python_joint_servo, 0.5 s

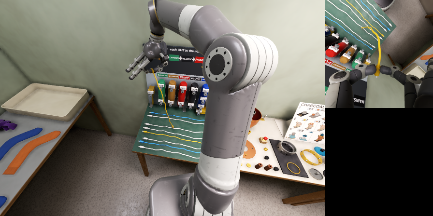R joints 17 21 34 77 -32 93 -122, 639 112 1316, 10 15 -98, -32 94 11, 7, tips 0 -18 158, 30 126 155, 0 12 160, -30 124 157. Torso joints 844. Base. Head -8 48. Camera 18 146 1711, 66 -9 -74, -14 -99 0
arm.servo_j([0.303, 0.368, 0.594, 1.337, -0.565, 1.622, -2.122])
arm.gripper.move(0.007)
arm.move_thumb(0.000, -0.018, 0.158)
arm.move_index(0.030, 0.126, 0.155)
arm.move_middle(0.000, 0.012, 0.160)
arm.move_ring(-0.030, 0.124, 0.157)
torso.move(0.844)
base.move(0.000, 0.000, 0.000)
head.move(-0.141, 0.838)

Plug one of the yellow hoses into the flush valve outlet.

arm.servo_j([0.415, 0.337, 0.529, 1.327, -0.548, 1.662, -2.157])
arm.gripper.move(0.000)
arm.move_thumb(0.000, -0.008, 0.153)
arm.move_middle(0.000, -0.003, 0.151)
arm.move_ring(-0.030, 0.128, 0.154)
